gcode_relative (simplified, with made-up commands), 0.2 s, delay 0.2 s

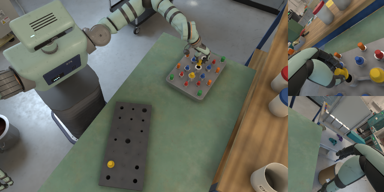R 508 -323 335, 0 0 -100, 98 -21 0, 81, tips 13 -10 103, 18 89 104, 3 90 105. L 542 548 115, 0 -1 -100, -72 -69 1, 10, tips 13 -28 104, 20 -52 105, 5 -51 105. Base. Camera 845 -125 908, -37 35 -86, 68 74 1

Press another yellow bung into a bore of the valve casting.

T2 G91 G1 X-0.1 Y0.6 Z-0.4 A0.1 B0.1 C0.1 S0.0
